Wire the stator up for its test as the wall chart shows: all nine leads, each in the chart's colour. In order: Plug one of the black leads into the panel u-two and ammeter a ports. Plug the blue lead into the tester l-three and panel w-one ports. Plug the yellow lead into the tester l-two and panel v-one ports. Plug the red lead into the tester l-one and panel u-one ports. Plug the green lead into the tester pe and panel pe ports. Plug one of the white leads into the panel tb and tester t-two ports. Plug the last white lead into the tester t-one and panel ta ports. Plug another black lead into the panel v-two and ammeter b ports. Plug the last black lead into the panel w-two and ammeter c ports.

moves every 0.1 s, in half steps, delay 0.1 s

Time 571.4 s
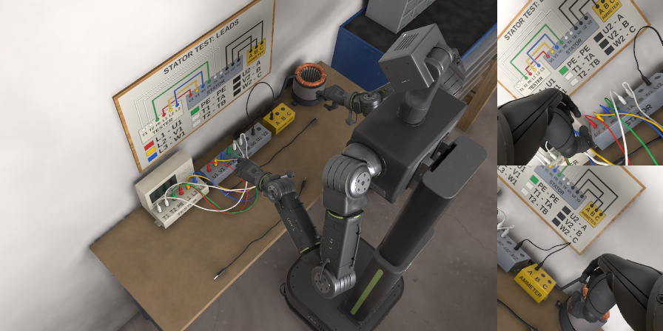C558 R569841532463587531431452554009t515524591i515555591m505537562r492534555l482533550e669799538 L497843460466587535562549439008t515476591i515446591m506463562r492466555l482467550e560824363

R560506555510510497500 L503494498495506509500
R530502525
hold
hold
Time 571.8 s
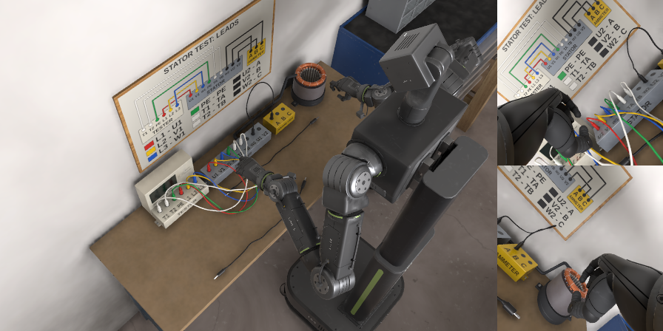C558 R581842543466586539434449555009t515524591i515555591m505537562r492534555l482533550e677789538 L498842460461586533556550434008t515476591i515446591m506463562r492466555l482467550e558823362

hold
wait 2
R500500497
L500500497
hold
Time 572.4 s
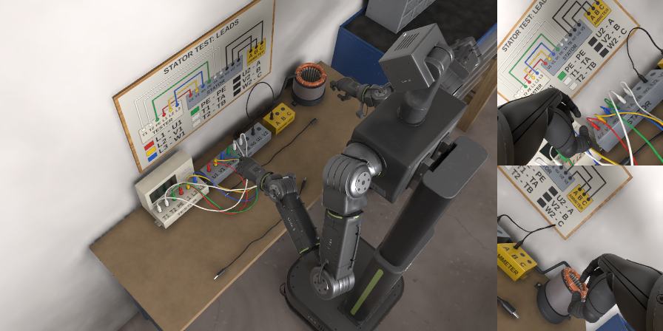C558 R581842543467586539434449555009t515524591i515555591m505537562r492534555l482533550e677789538 L498842460461586533556550434008t515476591i515446591m506463562r492466555l482467550e558823362

hold
B499503500
B496512500
R499498496 B492525500
L497500490500500500500 B487537500
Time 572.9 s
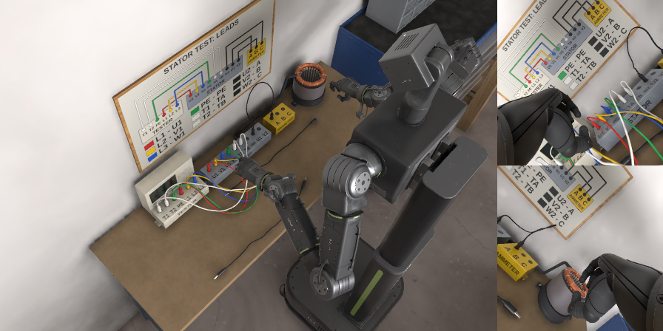C558 R580843542467586539434449555009t515524591i515555591m505537562r492534555l482533550e676789536 L497842459461586533556550434008t515476591i515446591m506463562r492466555l482467550e557823360

B484547500
B482554500
B480558500
L501500502 B480558500
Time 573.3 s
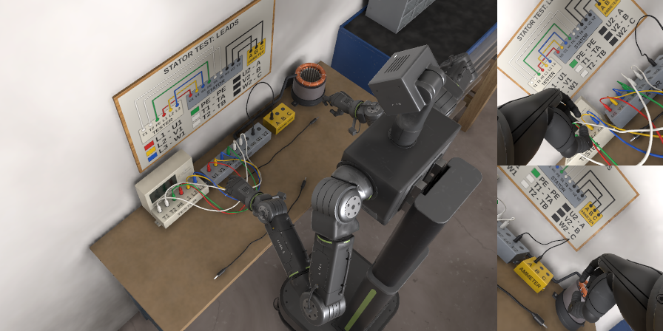C558 R571842523467586539434449555009t515524591i515555591m505537562r492534555l482533550e667789518 L488842439461586533556550434008t515476591i515446591m506463562r492466555l482467550e549823341

B481556500
B483550500
B486542500
B490531500
